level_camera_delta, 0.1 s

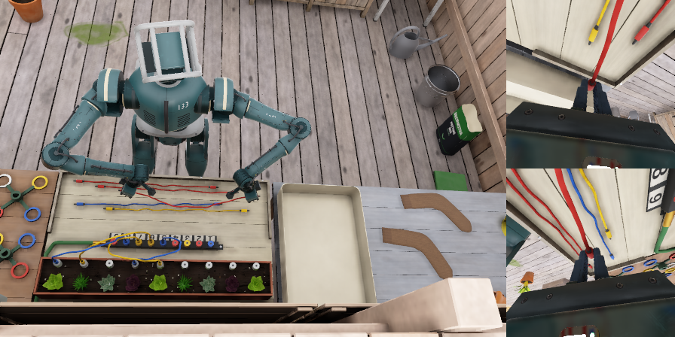R -283 1654 713, -40 92 5, -18 -3 -98, 12. L 271 1644 721, 39 92 7, -24 3 97, 12. Base. Camera 1775, 14 88 46, 99 -16 0

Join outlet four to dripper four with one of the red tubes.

R509471490496513487488 L494460486496487513488
